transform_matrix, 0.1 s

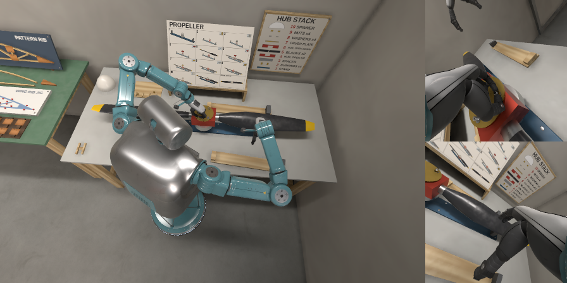R 451 -288 293, 0 0 -100, 97 26 0, 96, tips 15 -22 118, 21 115 118, 4 117 120. L 427 67 169, 0 0 -100, -30 96 0, 2, tips 17 -34 106, 19 -57 108, 7 -45 63. Base. Camera -155 -367 1199, 42 23 -88, 55 -84 4
right matrix: -0.260 0.966 0.001 0.451 0.966 0.260 0.002 -0.288 0.001 0.001 -1.000 0.293; gripper: 0.096; thumb: 0.015 -0.022 0.118; index: 0.021 0.115 0.118; middle: 0.004 0.117 0.120
left matrix: -0.955 -0.296 0.003 0.427 -0.296 0.955 -0.004 0.067 -0.002 -0.004 -1.000 0.169; gripper: 0.002; thumb: 0.017 -0.034 0.106; index: 0.019 -0.057 0.108; middle: 0.007 -0.045 0.063
base: 0.000 0.000 0.000

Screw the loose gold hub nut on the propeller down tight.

right matrix: -0.260 0.966 0.001 0.451 0.966 0.260 0.003 -0.289 0.002 0.002 -1.000 0.293; thumb: 0.015 -0.023 0.118
left matrix: -0.996 -0.086 0.004 0.426 -0.086 0.996 -0.004 0.065 -0.004 -0.005 -1.000 0.170; gripper: 0.000; thumb: 0.019 -0.043 0.102; index: 0.020 -0.049 0.103
